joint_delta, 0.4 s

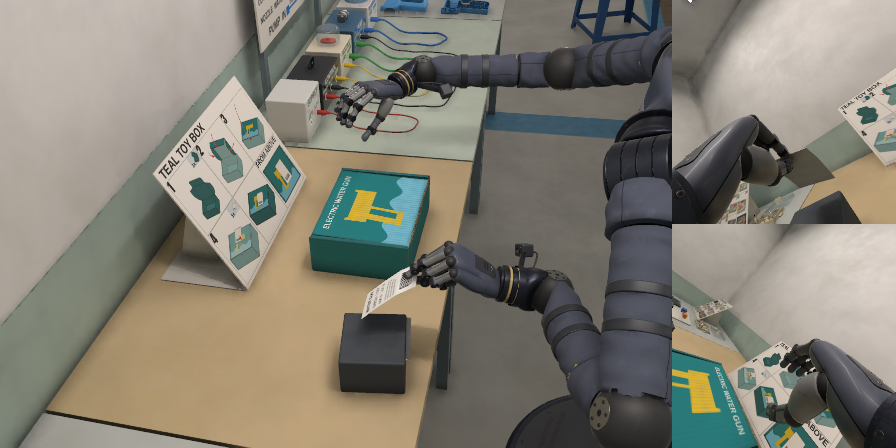R joints 60 29 -58 61 -37 46 95, 679 -51 202, 25 70 -67, 22 63 74, 56, tips 15 11 124, 21 82 125, 4 82 125, -13 83 121, -28 85 109. L joints -25 58 -35 140 -81 -84 100, 381 318 179, 83 36 -41, -38 -17 -91, 0, tips 15 -41 124, 17 -51 125, 6 -44 65, -10 -41 58, -21 -41 53. Torso joints 702. Base. Camera 1 1152 966, 43 -68 -59, -87 -49 -6

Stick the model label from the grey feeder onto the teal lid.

R499500500499500500499499t500500500i500500500m500500500r500500500l500499500 L656317429450509584350500t501491497i502510496m500499498r499499498l500499499 B500500500
